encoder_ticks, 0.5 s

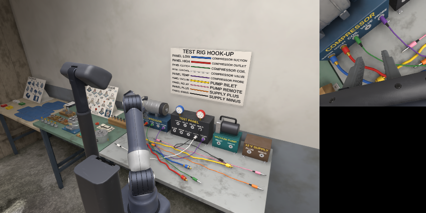R joints -43 42 57 -29 69 72, 568 336 985, 48 -18 -86, -36 -93 -1, 35. Torso joints 410. Base. Camera -466 -441 1643, 77 49 -41, 52 -85 -3
1558,2522,2694,1716,2837,2869,35,410,0,0,2048

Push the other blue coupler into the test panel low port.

1587,2365,2882,1696,2906,3046,35,409,0,0,2048
